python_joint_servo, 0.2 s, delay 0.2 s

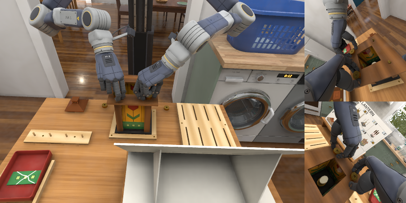R joints 38 47 -84 98 29 -67 31, 501 -52 188, 1 0 -100, 91 42 1, 31, tips 15 24 124, 24 70 125, 6 70 125, -10 40 66, -21 39 60. L joints 36 61 -83 78 86 -63 -47, 503 58 187, -1 1 -100, -16 99 1, 23, tips 14 -28 125, 24 -65 126, 6 -68 125, -10 -40 66, -21 -39 59. Torso joints 755. Base. Camera 973 46 577, -74 4 -67, 0 100 6
right.servo_j([0.664, 0.821, -1.464, 1.714, 0.507, -1.174, 0.545])
right.gripper.move(0.031)
right.move_thumb(0.015, 0.024, 0.124)
right.move_index(0.024, 0.070, 0.125)
right.move_middle(0.006, 0.070, 0.125)
right.move_ring(-0.010, 0.040, 0.066)
right.move_little(-0.021, 0.039, 0.060)
left.servo_j([0.622, 1.064, -1.457, 1.356, 1.500, -1.096, -0.812])
left.gripper.move(0.023)
left.move_thumb(0.014, -0.028, 0.125)
left.move_index(0.024, -0.065, 0.126)
left.move_middle(0.006, -0.068, 0.125)
left.move_ring(-0.010, -0.040, 0.066)
left.move_little(-0.021, -0.039, 0.059)
torso.move(0.755)
base.move(0.000, 0.000, 0.000)

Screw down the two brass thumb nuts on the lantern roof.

right.servo_j([0.664, 0.821, -1.464, 1.710, 0.507, -1.171, 0.543])
right.move_thumb(0.014, 0.024, 0.125)
right.move_index(0.024, 0.069, 0.125)
left.servo_j([0.635, 1.026, -1.429, 1.379, 1.439, -1.095, -0.764])
left.gripper.move(0.004)
left.move_thumb(0.017, -0.049, 0.117)
left.move_index(0.022, -0.055, 0.122)
left.move_middle(0.006, -0.056, 0.121)
left.move_ring(-0.009, -0.040, 0.062)
left.move_little(-0.021, -0.039, 0.056)
